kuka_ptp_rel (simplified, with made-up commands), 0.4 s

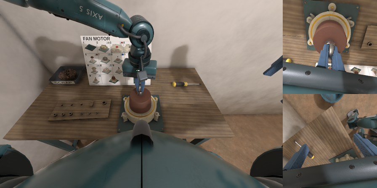R joints 134 87 -103 119 -71 114 -33, 309 -389 295, 1 2 -100, -94 35 0, 110. L joints 127 10 -120 103 -56 64 67, 393 6 192, 0 0 -100, 13 99 0, 9. Torso joints 390. Base. Head 0 50. Camera 106 0 494, 64 0 -77, 0 -100 0

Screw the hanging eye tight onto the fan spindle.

L: PTP_REL {A1 -6.00, A2 2.83, A3 6.63, A4 0.01, A5 -6.60, A6 5.77, A7 -45.51}
L: GRIP(0.0)
